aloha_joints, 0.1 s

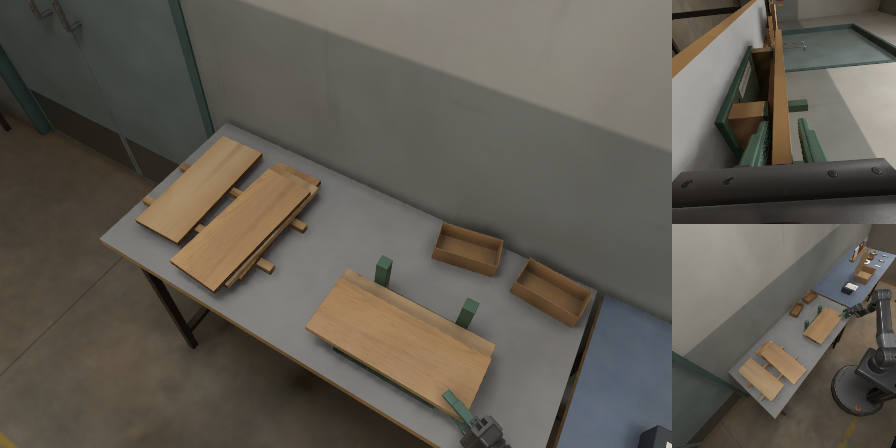R joints 53 74 77 -117 -104 115, 520 -237 82, 37 93 1, 0 -1 100, 32. Torso joints 471. Base. Camera 124 -196 1148, 51 31 -80, 52 -86 0
[0.917, 1.300, 1.344, -2.049, -1.821, 2.010, 0.29, 0.471, 0.000, 0.000, 0.000]

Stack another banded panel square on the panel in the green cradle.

[0.916, 1.297, 1.351, -2.049, -1.818, 2.006, 0.29, 0.471, 0.000, 0.000, 0.000]
